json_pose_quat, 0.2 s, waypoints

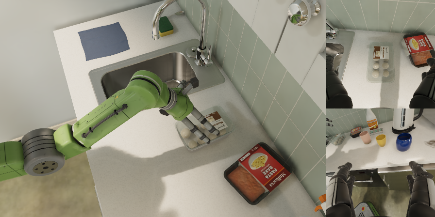R 577 -74 160, 47 69 -55, 72 -66 -21, 126, tips 18 -74 147, 18 74 147, -18 74 147, -18 -74 147. L 536 665 175, 42 47 -78, 75 -66 0, 126, tips 18 101 127, 18 -102 128, -18 -102 128, -18 102 128. Camera 670 167 936, -25 51 -82, 92 40 -4
{"right": {"position": [0.577, -0.074, 0.160], "rotation": [0.274, -0.824, -0.307, -0.389], "gripper": 0.126, "thumb": [0.018, -0.074, 0.147], "index": [0.018, 0.074, 0.147], "middle": [-0.018, 0.074, 0.147], "ring": [-0.018, -0.074, 0.147]}, "left": {"position": [0.536, 0.665, 0.175], "rotation": [0.139, -0.860, -0.386, -0.305], "gripper": 0.126, "thumb": [0.018, 0.101, 0.127], "index": [0.018, -0.102, 0.128], "middle": [-0.018, -0.102, 0.128], "ring": [-0.018, 0.102, 0.128]}}

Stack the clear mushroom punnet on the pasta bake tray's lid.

{"right": {"position": [0.577, -0.074, 0.139]}, "left": {"position": [0.536, 0.665, 0.153], "index": [0.018, -0.102, 0.129], "middle": [-0.018, -0.102, 0.129], "ring": [-0.018, 0.102, 0.129]}}
